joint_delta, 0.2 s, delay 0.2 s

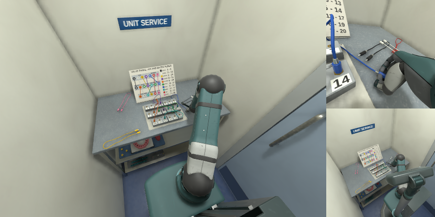R joints 31 44 111 -18 36, 582 -282 -3, 34 20 -92, 51 -86 0, 1, tips 18 35 106, 19 57 108, 6 44 67. Torso joints 639. Base. Head -19 47. Camera 15 147 740, 65 -22 -73, -32 -95 0

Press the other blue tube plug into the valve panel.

R497498451599231499t501506498i501494497m500500497 B500500500
